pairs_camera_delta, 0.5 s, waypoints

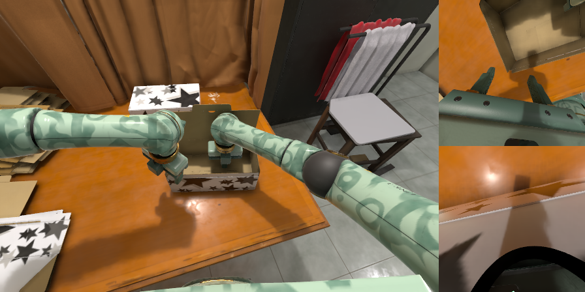R 19 70 737, 0 59 81, 100 -4 2, 0. L -152 76 573, -16 51 85, 82 55 -17, 70. Base. Head -3 53. Camera 644, 0 -61 -80

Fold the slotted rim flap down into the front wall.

R: position x=+1 y=+6 z=+8 rotation rx=+0.3 ry=+0.0 rz=+0.1 | L: position x=+0 y=-13 z=+22 rotation rx=+0.0 ry=+1.2 rz=+1.6 | base forward=+0 left=+0 turn_left=+0.0
